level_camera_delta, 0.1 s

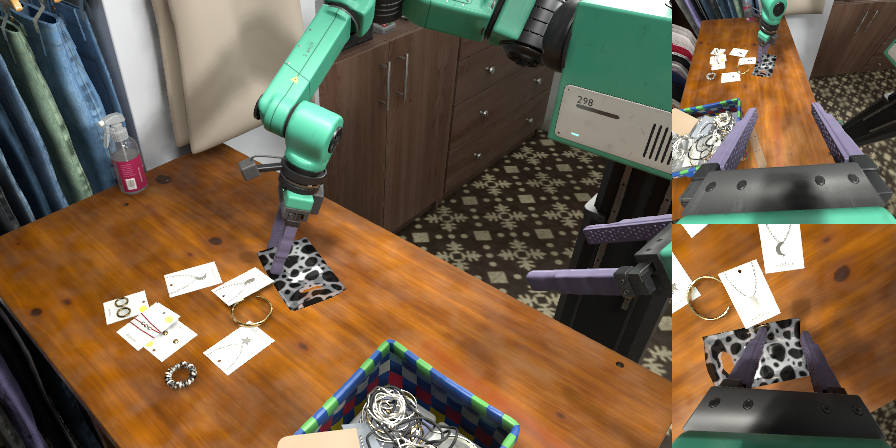R -113 587 703, -33 94 -7, -17 1 98, 50. L 217 354 413, -45 60 66, 78 -10 62, 80. Camera 602, -1 60 80, 100 2 0

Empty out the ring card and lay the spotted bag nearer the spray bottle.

R500499500500500500500 L500500500500500500500
